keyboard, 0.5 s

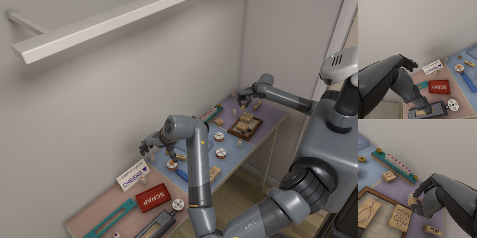R 306 957 1193, 0 100 1, -72 -1 70, 5, tips 16 30 123, 25 59 124, 6 44 64, -13 42 57. L -122 715 634, 0 100 0, 84 0 -54, 96, tips 17 13 122, 29 -106 123, 6 -107 125, -18 -107 121. Base. Camera 1077, -5 66 75, 100 8 0

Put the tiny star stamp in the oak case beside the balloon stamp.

R> a1 f6 s106 e6 x5 middle 0 1 -1 ring 0 1 -1
